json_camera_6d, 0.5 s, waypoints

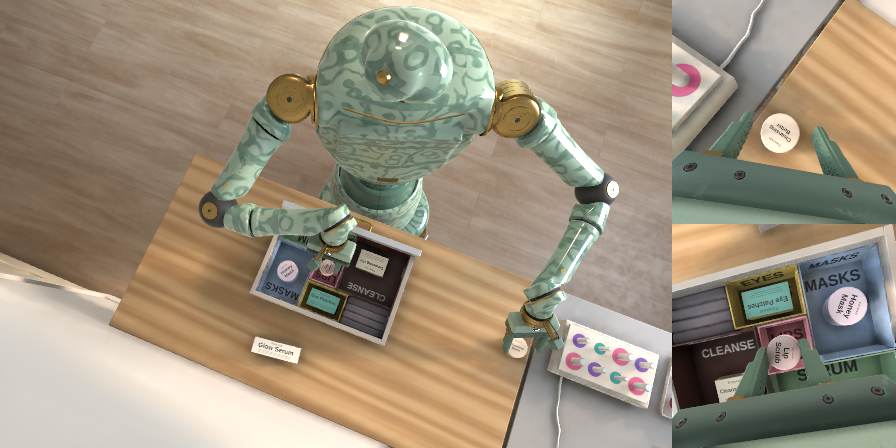R -22 110 1221, -11 54 83, -93 -34 10, 39. L 482 319 1206, 1 76 65, -100 2 0, 75. Base. Camera 2094, -1 -25 -97
{"right": {"position": [-0.022, 0.110, 1.221], "rotation": [-0.337, 0.766, -0.547, -0.935, -0.341, 0.099], "gripper": 0.039}, "left": {"position": [0.482, 0.319, 1.206], "rotation": [0.018, 0.653, -0.757, -1.000, 0.022, -0.004], "gripper": 0.075}, "base": [0.000, 0.000, 0.000]}

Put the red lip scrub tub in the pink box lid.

{"right": {"position": [-0.024, 0.121, 1.254], "rotation": [-0.337, 0.766, -0.547, -0.935, -0.341, 0.099], "gripper": 0.034}, "left": {"position": [0.482, 0.319, 1.206], "rotation": [0.018, 0.653, -0.757, -1.000, 0.022, -0.004], "gripper": 0.075}, "base": [0.000, 0.000, 0.000]}
